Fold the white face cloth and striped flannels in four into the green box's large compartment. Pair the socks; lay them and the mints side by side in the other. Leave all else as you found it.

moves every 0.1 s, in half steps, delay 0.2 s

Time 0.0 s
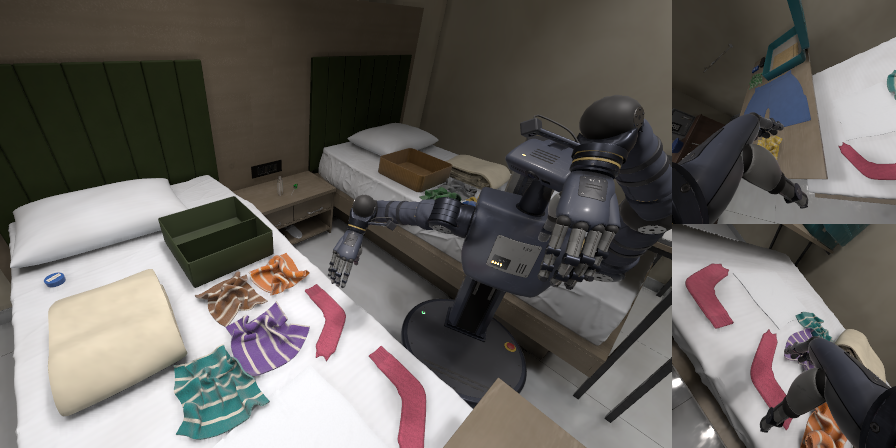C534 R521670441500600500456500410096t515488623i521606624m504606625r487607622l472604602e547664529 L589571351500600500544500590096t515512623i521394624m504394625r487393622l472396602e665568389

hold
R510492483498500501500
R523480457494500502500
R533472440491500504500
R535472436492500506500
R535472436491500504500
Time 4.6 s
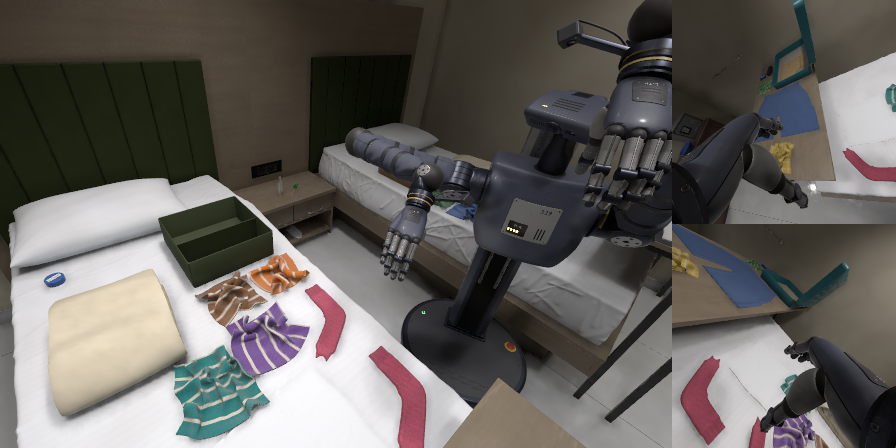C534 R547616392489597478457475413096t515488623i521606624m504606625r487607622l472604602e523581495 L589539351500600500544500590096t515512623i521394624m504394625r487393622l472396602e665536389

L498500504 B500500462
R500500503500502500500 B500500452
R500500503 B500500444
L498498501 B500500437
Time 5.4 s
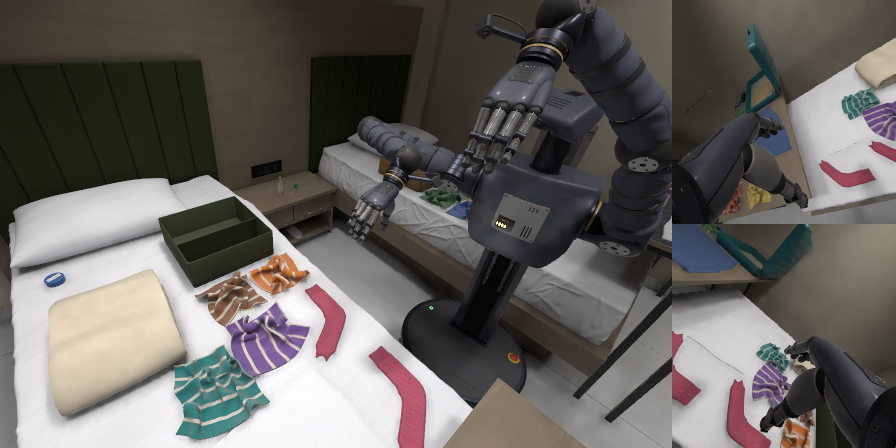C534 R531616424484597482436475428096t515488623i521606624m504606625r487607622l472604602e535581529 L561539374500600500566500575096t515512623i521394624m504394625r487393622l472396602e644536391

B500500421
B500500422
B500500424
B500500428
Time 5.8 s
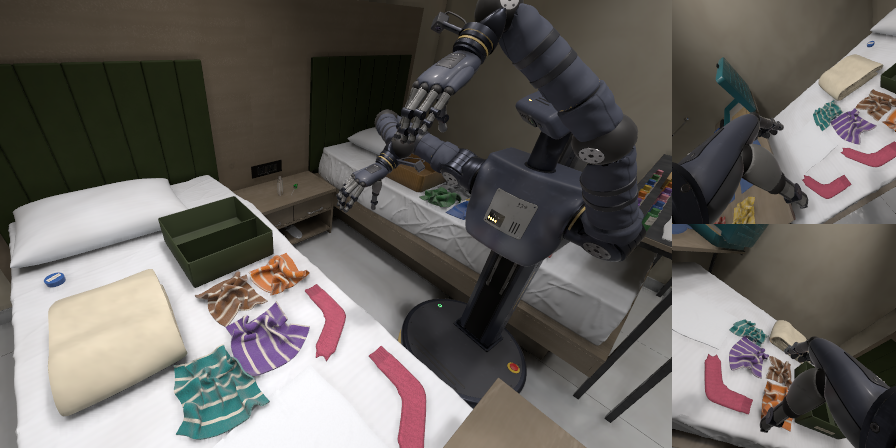C534 R525616455480597486420475445096t515488623i521606624m504606625r487607622l472604602e554581557 L542539400500600500582500557096t515512623i521394624m504394625r487393622l472396602e627536396

B500500434
B500500441
B500500449
R500500497 B500500458
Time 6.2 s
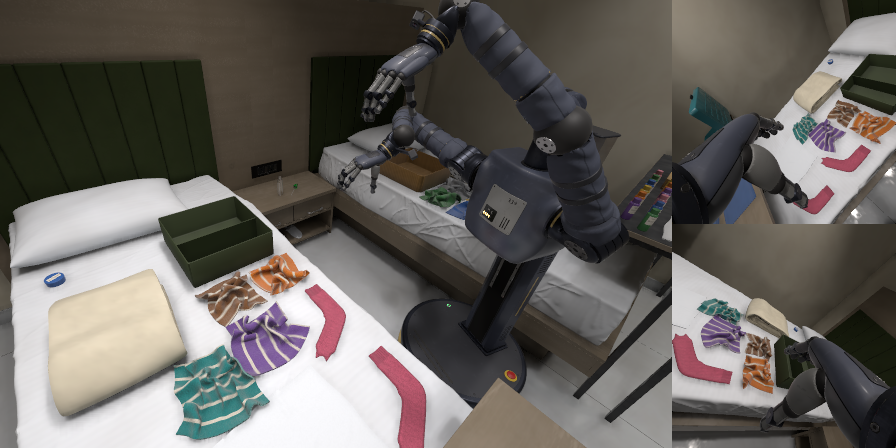C534 R526616488477597491409475465096t515488623i521606624m504606625r487607622l472604602e576581578 L530539430500600500593500536096t515512623i521394624m504394625r487393622l472396602e612536405

L500500497 B500500467
B500500477
B500500488
R499500496 L501500494
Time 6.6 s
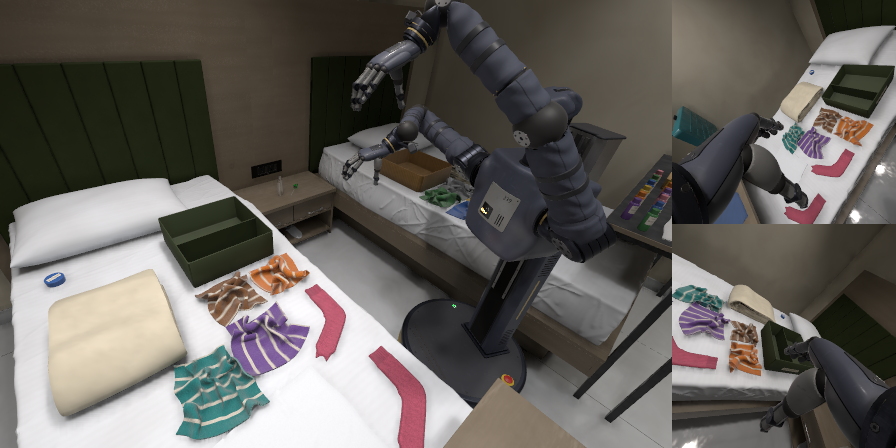C534 R530616504476597494406475477096t515488623i521606624m504606625r487607622l472604602e591581588 L526539446500600500597500525096t515512623i521394624m504394625r487393622l472396602e604536412

hold
hold
hold
hold
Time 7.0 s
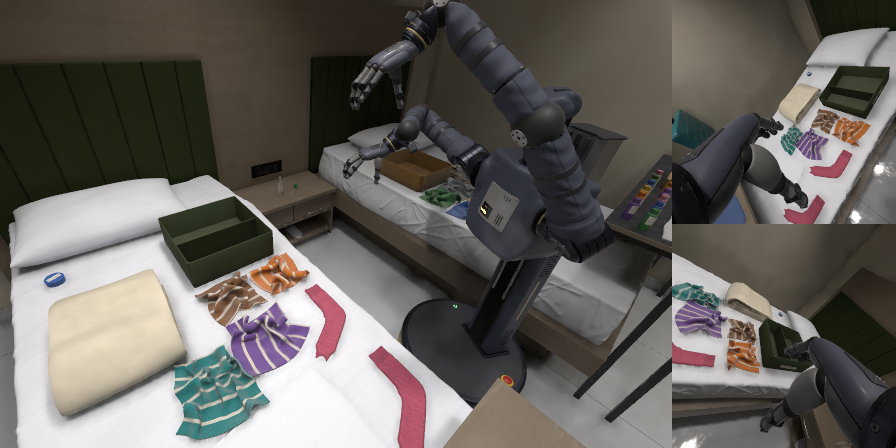C534 R530616505476597495406475478096t515488623i521606624m504606625r487607622l472604602e594580589 L526539447500600500597500523096t515512623i521394624m504394625r487393622l472396602e603536413

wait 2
B500500499
B500500494
B500500483
B500500470
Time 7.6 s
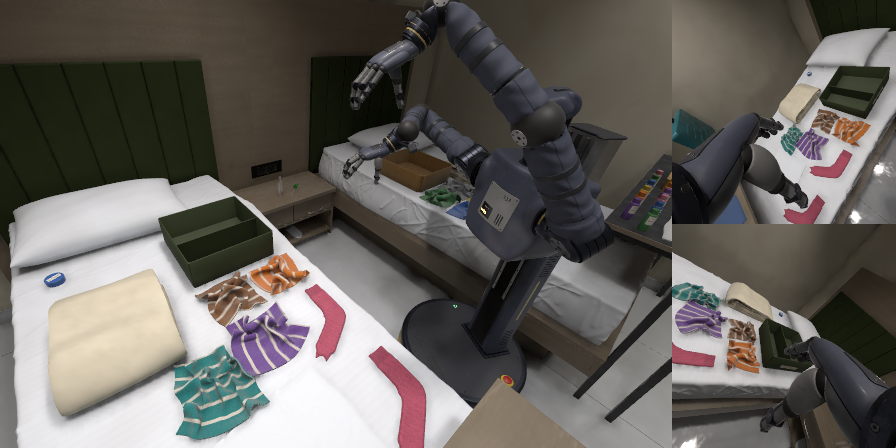C534 R530616505476597494406475478096t515488623i521606624m504606625r487607622l472604602e594580589 L526539447500600500597500523096t515512623i521394624m504394625r487393622l472396602e603536412

R502500503 L501500504 B500500458
B500500448
B500500439
R501500502 L501500502 B500500432
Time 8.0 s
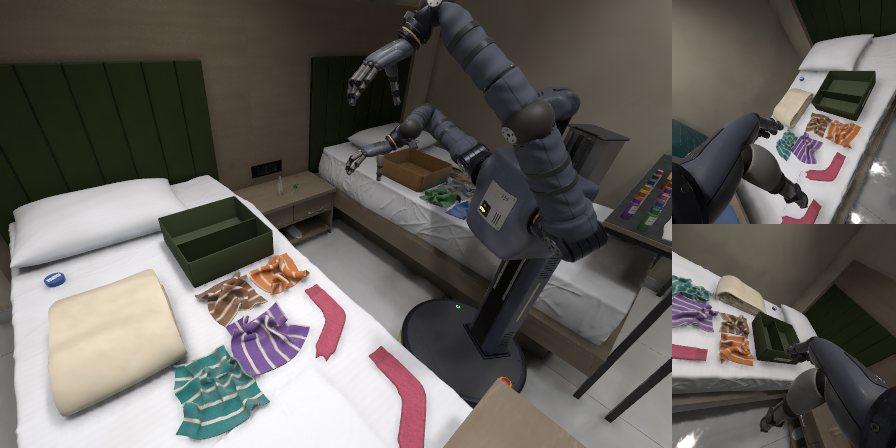C534 R533616515476597497404475485096t515488623i521606624m504606625r487607622l472604602e604580594 L525539457500600500599500515096t515512623i521394624m504394625r487393622l472396602e599536417

B500500427
L501498502 B500500424
L501498502 B500500423
B500500424
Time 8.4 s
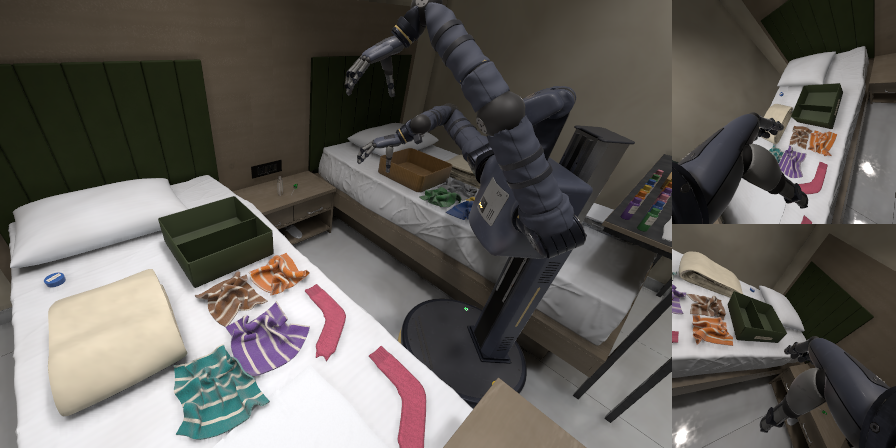C534 R546616540475597501403475505096t515488623i521606624m504606625r487607622l472604602e631581603 L526539485500600500600500495096t515512623i521394624m504394625r487393622l472396602e590536431

R500498500 L502500499 B500500427
B500500432
B500500439
B500500448
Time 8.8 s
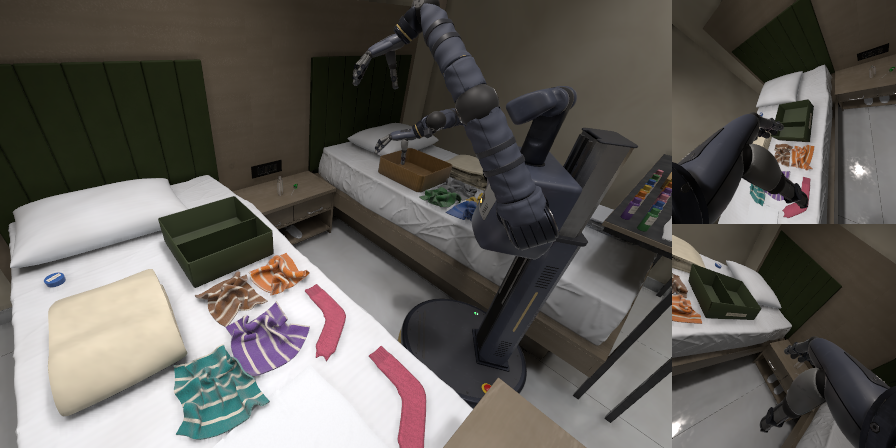C534 R566616564476597507407475527096t515488623i521606624m504606625r487607622l472604602e663581606 L534539515500600500596500473096t515512623i521394624m504394625r487393622l472396602e584536448

R499500498 B500500458
R498500497 L498500497 B500500469
B500500481
L497500495 B501500492
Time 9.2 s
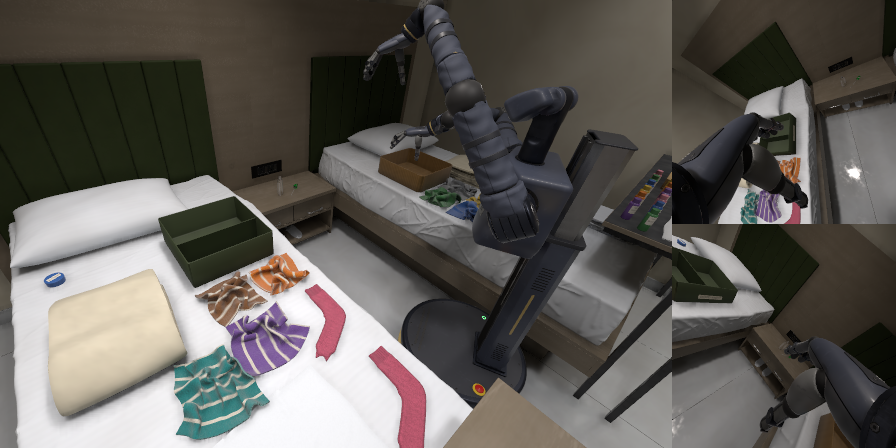C534 R583616578478597511413475542096t515488623i521606624m504606625r487607622l472604602e685581604 L543539535500600500591500457096t515512623i521394624m504394625r487393622l472396602e582536460

R498500497 B507500499
B518500501
B531500501
R493504505 B542500501
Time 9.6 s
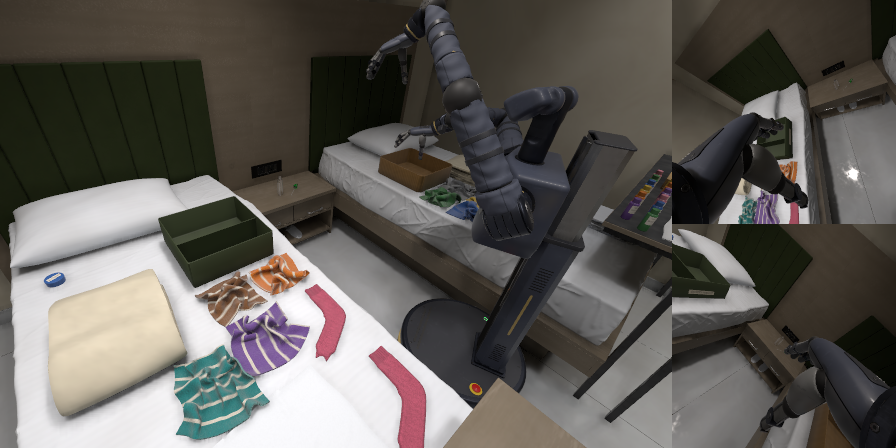C534 R586616581478597512414475545096t515488623i521606624m504606625r487607622l472604602e689580603 L545538539500600500589500454096t515512623i521394624m504394625r487393622l472396602e580536463

B551500501
B558500500
B562500500
B564500500
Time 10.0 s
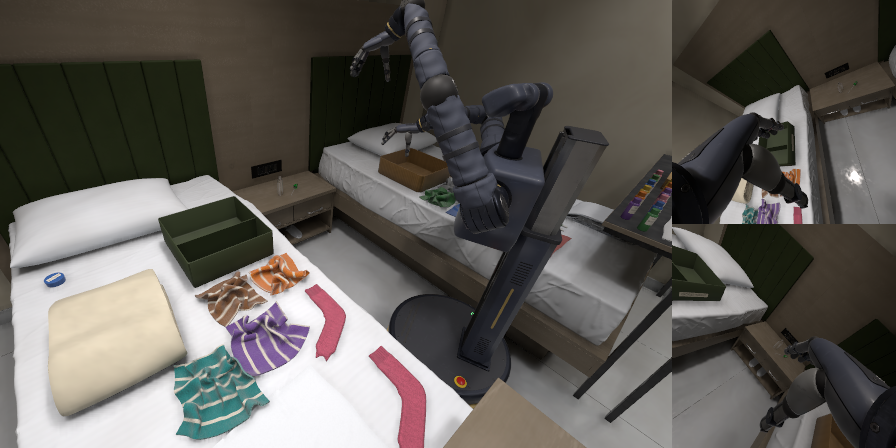C534 R570616588478597512414475544096t515488623i521606624m504606625r487607622l472604602e673580611 L529539547500600500589500454096t515512623i521394624m504394625r487393622l472396602e565536471

B563500500
B560500500
B553500500
B545500500
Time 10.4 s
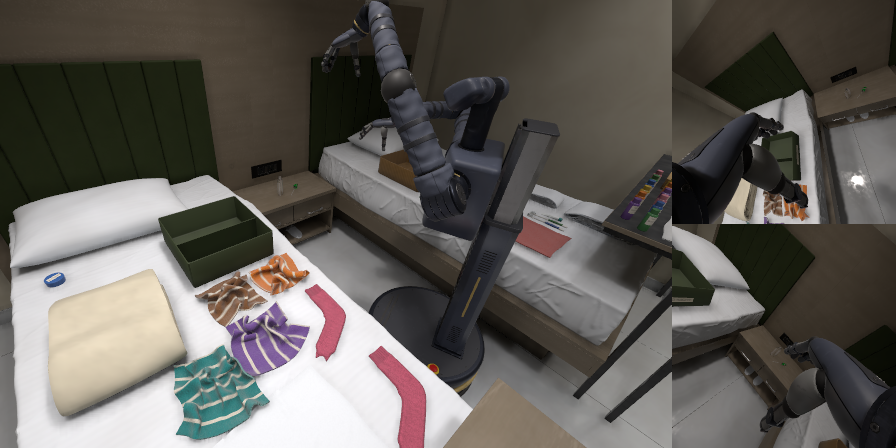C534 R545616601478597511414475545096t515488623i521606624m504606625r487607622l472604602e649580624 L504539560500600500589500454096t515512623i521394624m504394625r487393622l472396602e541536483

B535500500
B523500500
B511500500
B502500503
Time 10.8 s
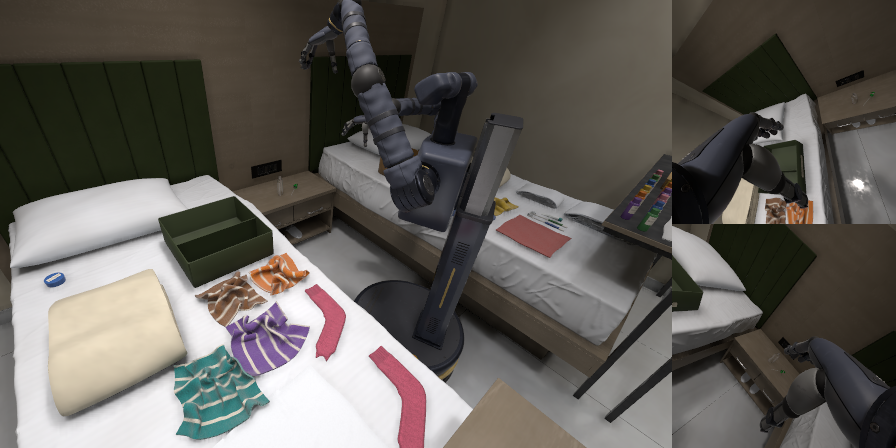C534 R529617610478597511414476545096t515488623i521606624m504606625r487607622l472604602e631580633 L488539568500600500589500454096t515512623i521394624m504394625r487393622l472396602e523536492

B499500510
B499500518
B500500526
R494502499 L493502497 B500500534
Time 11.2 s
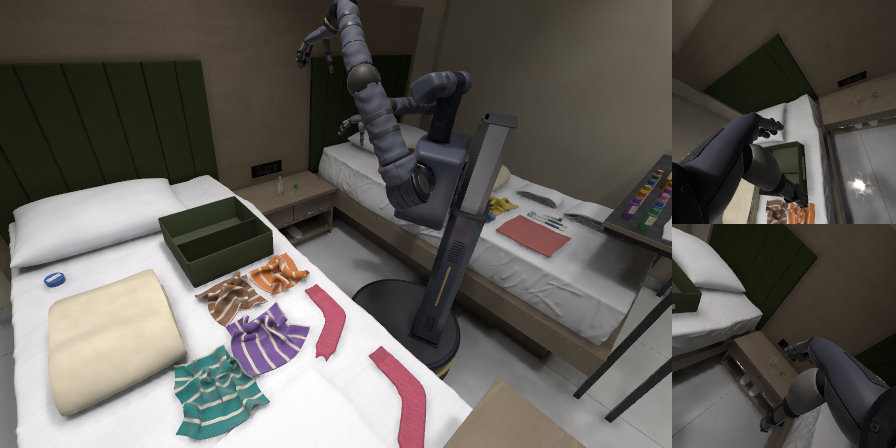C534 R524616610478597511413475544096t515488623i521606624m504606625r487607622l472604602e627580634 L484538569500600500590500455096t515512623i521394624m504394625r487393622l472396602e521536493

B500500541
B500500548
B500500554
R499500498 L499500498 B500500560
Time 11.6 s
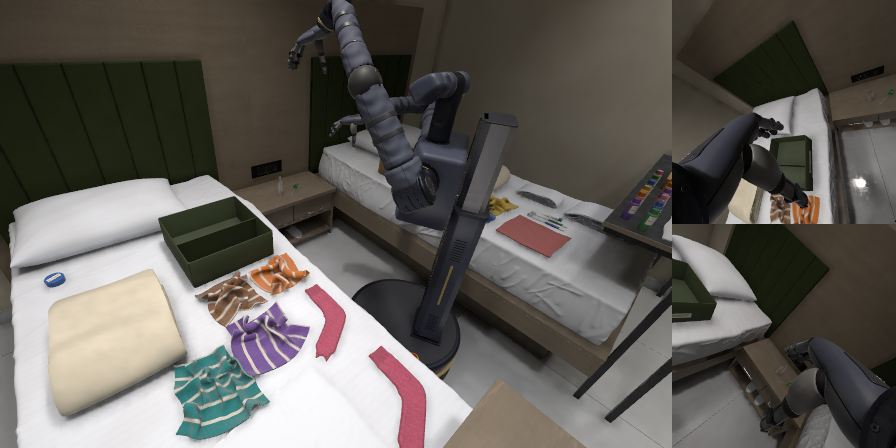C534 R515617604477597509410475536096t515488623i521606624m504606625r487607622l472604602e613580636 L478539559500600500593500463096t515512623i521394624m504394625r487393622l472396602e521536485

B500500565
B500500570
B500500574
B500500577
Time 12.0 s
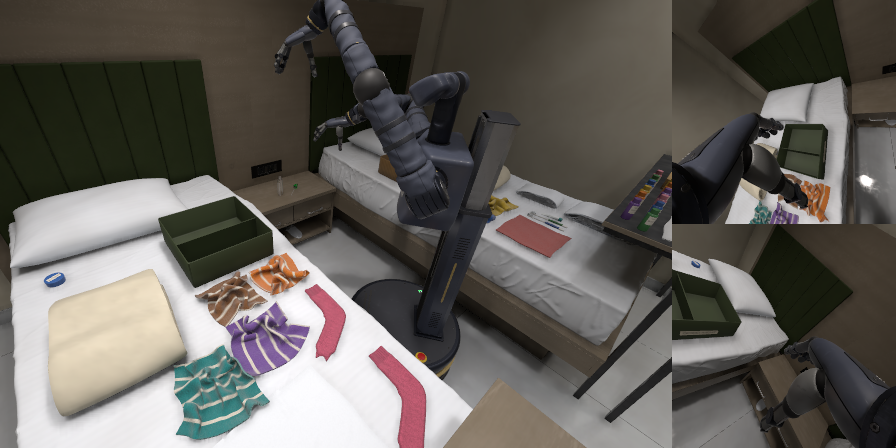C534 R498616588476597505405475521096t515488623i521606624m504606625r487607622l472604602e588580637 L470539538500600500598500479096t515512623i521394624m504394625r487393622l472396602e525536471

R499498498 B500500580
L500500497 B500500582
B500500583
B500500584
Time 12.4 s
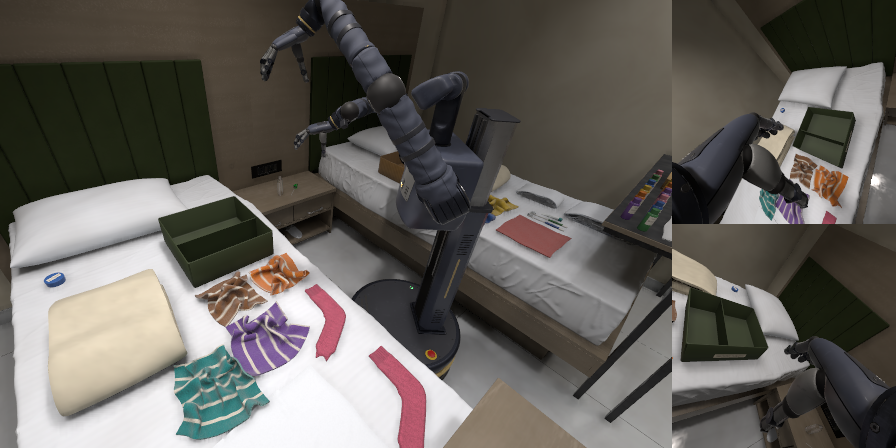C534 R480616563475597500403475499096t515488623i521606624m504606625r487607622l472604602e556580630 L464539507500600500600500502096t515512623i521394624m504394625r487393622l472396602e533536455

B500500583
B500500582
B500500579
B500500577
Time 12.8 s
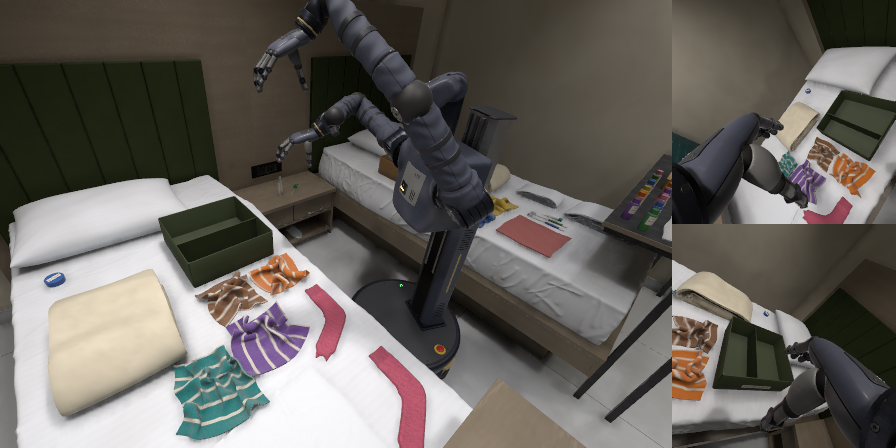C534 R468616531476597494406475475096t515488623i521606624m504606625r487607622l472604602e524579615 L466539473500600500596500527096t515512623i521394624m504394625r487393622l472396602e546536439

B500500573
R501500502 B500500569
B500500564
L500498503 B500500558
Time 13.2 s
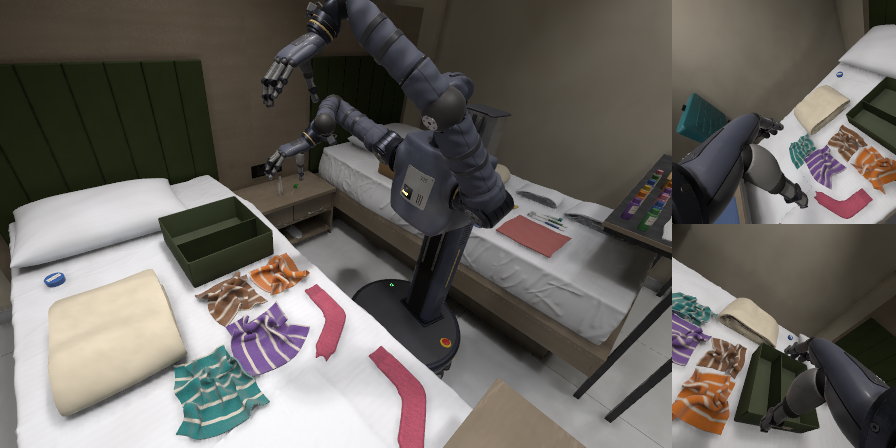C534 R464616495479597488416475451096t515488623i521606624m504606625r487607622l472604602e499579595 L477539439500600500586500551096t515512623i521394624m504394625r487393622l472396602e561536428

B500500552
B500500545
B500500538
R501500502 L500500500 B500500531
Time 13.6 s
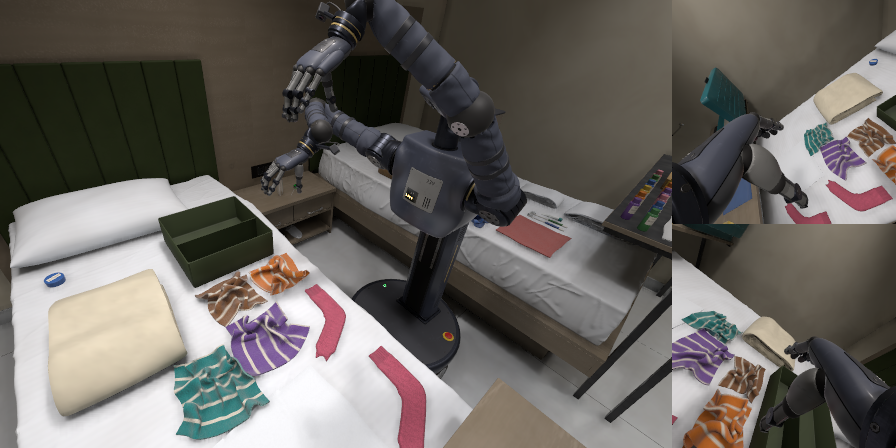C534 R466616471481597484427475437096t515488623i521606624m504606625r487607622l472604602e483580576 L490539418500600500576500566096t515512623i521394624m504394625r487393622l472396602e574536423

R500500503 B500500523
B500500515
R500500503 L498500504 B500500507
hold
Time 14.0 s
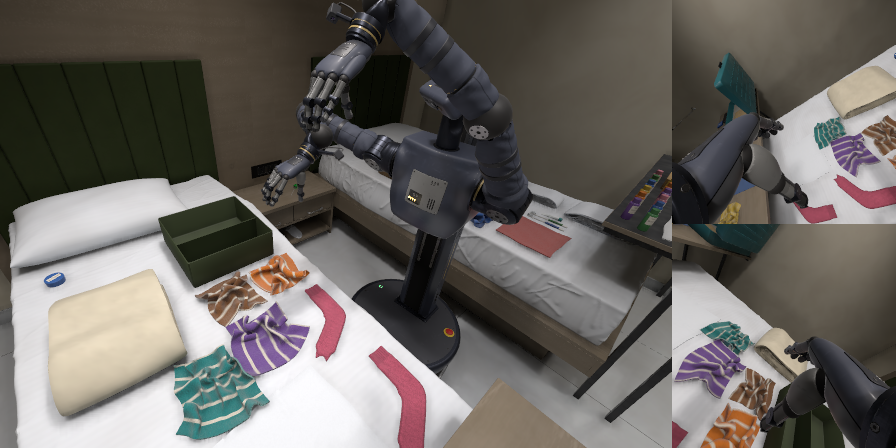C534 R470616459483597482433475430096t515488623i521606624m504606625r487607622l472604602e477580564 L498539408500600500569500573096t515512623i521394624m504394625r487393622l472396602e582536421

hold
hold
hold
hold
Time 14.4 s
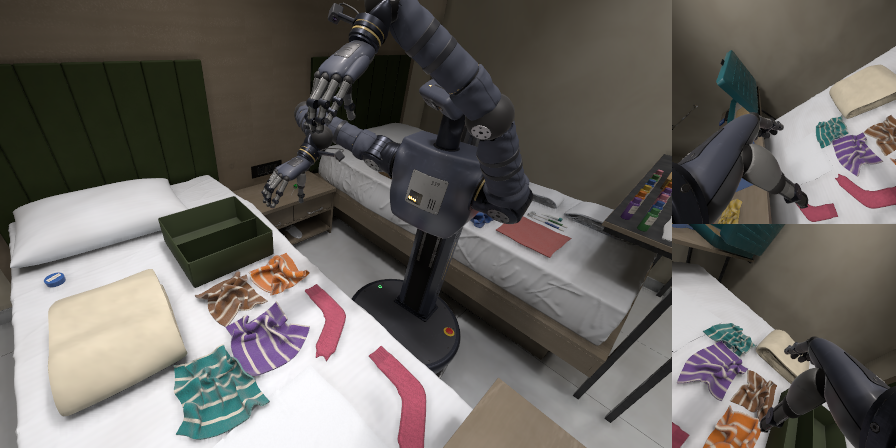C534 R470616457483597482434475429096t515488623i521606624m504606625r487607622l472604602e476580563 L499539407500600500568500574096t515512623i521394624m504394625r487393622l472396602e582536421

L499504496
L495512489502502499500
L491524477503504498500
L487536465506506498500
L482550454506508498500
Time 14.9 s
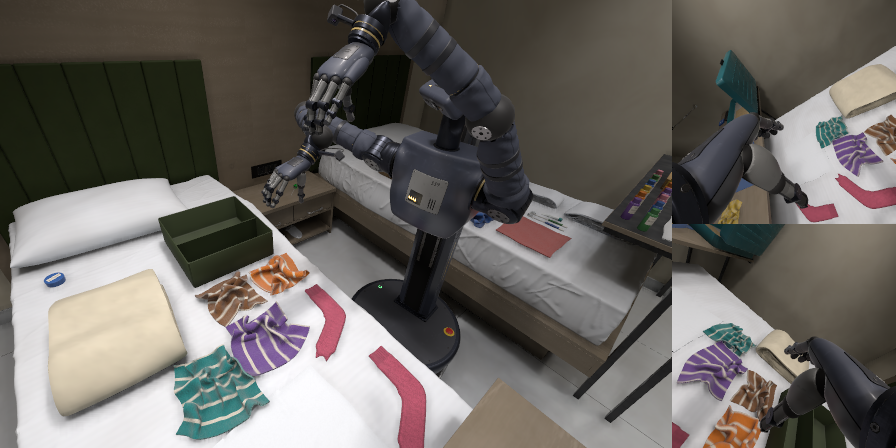C534 R470616457483597482434475429096t515488623i521606624m504606625r487607622l472604602e476580563 L499539406500600500568500573096t515512623i521394624m504394625r487393622l472396602e582536420

L480562448506508498500e492538444
L480572441508510497500e492548437
L479586432509512499500e496554432
L482598427509512499500e500562427
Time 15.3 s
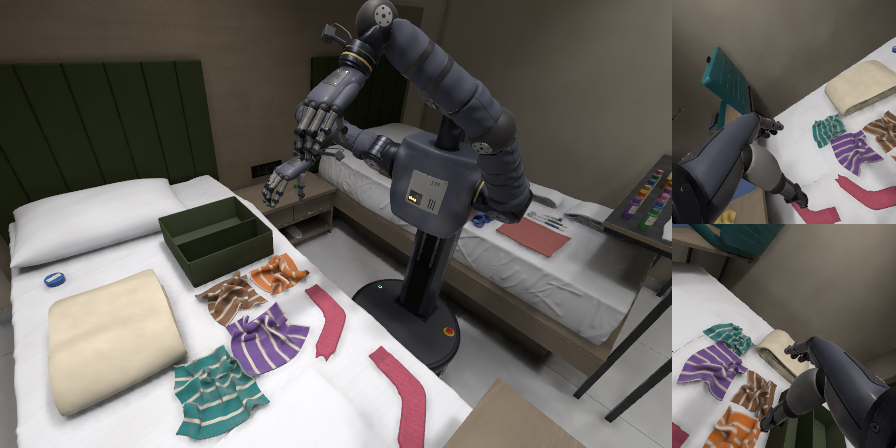C534 R470616457483597482434475429096t515488623i521606624m504606625r487607622l472604602e476580563 L495550397502600504572495569096t515512623i521394624m504394625r487393622l472396602e581542411

L486608424510510500500e502574423
L487618423511510502500e507584424
L493628421510512503500e513594425
L502636423507510503500e521602429
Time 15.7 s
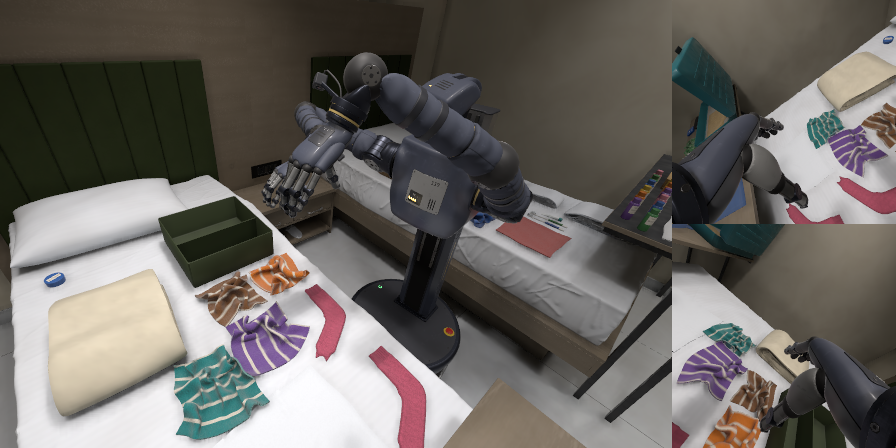C534 R470616457483597482434475429096t515488623i521606624m504606625r487607622l472604602e476580563 L491571382504599511578490562096t515512623i521394624m504394625r487393622l472396602e580556396

L510640424506508505500e526606433
L518644428506508505500e534612441
L528646429503506505500e541616451
Re500500500 L536646433502504506500e552614459
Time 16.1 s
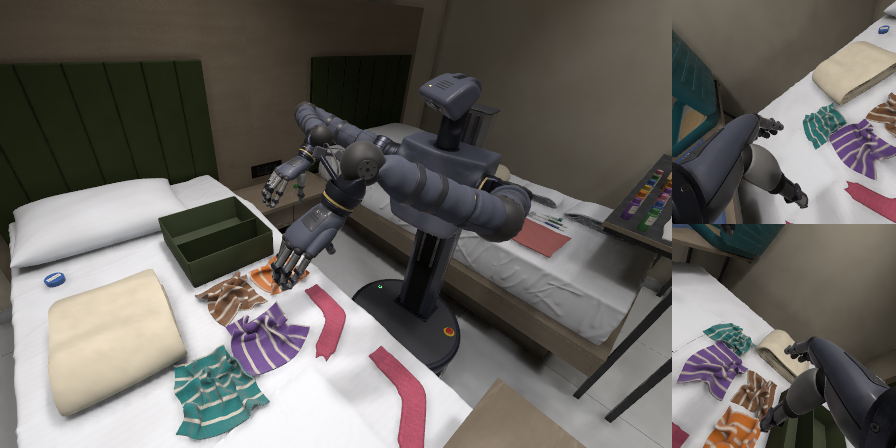C534 R470616457483597482434475429096t515488623i521606624m504606625r487607622l472604602e476580563 L490596367504599516582488556096t515512623i521394624m504394625r487393622l472396602e585577380

L547642438499502506500e559612468
L556636444496500505500e562604476
L562630449495500503500e568596486
L569620452494500502500e571588494
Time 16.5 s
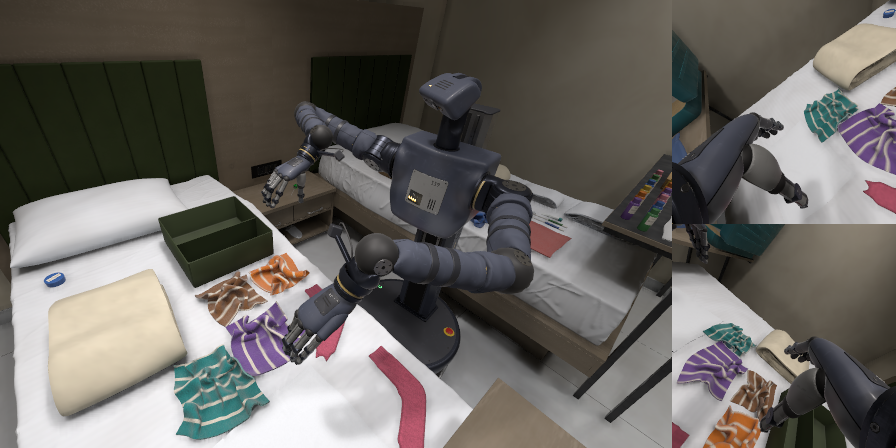C534 R470616457483597482434475429096t515488623i521606624m504606625r487607622l472604602e476580563 L498632351500598519585490552096t515512623i521394624m504394625r487393622l472396602e595602371

L570610458492498503500e570580499
L572600464491498501500e569570505
L571588469489500498500e565560508
L569576473489500498500e561550511
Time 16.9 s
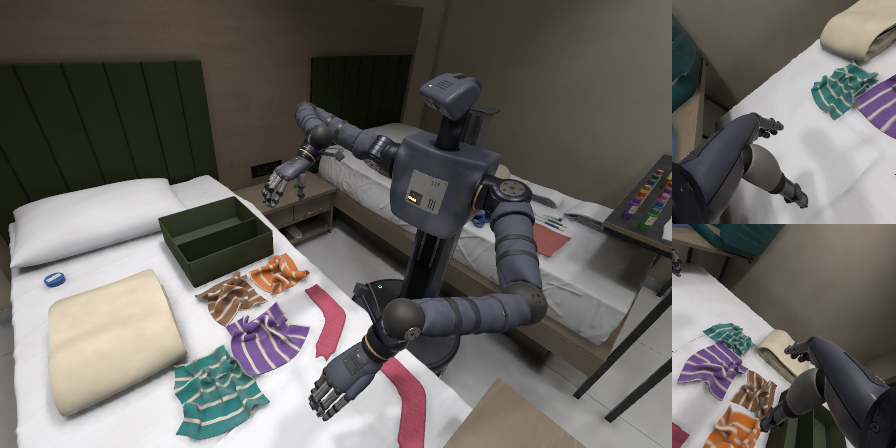C534 R470616457483597482434475429096t515488623i521606624m504606625r487607622l472604602e476580563 L512658340497599514585495553096t515512623i521394624m504394625r487393622l472396602e610622369

L564566477489500498500e557540511
L558554481490500497500e550530511
L548542488493500497500e540524511
L537530491493500497500e533518509
